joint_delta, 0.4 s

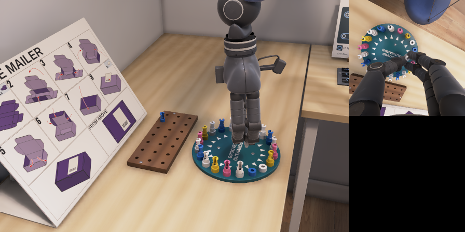R joints 135 34 -112 120 -70 39 66, 591 -98 87, -10 8 -99, -35 93 11, 0, tips 0 -10 176, 15 10 178, -15 4 176. Torso joints 313. Base. Camera 477 541 538, 33 -78 -53, -93 -36 -5

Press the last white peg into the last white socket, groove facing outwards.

R485521523554523484629500t500505498i500493497m500499499 B500500500
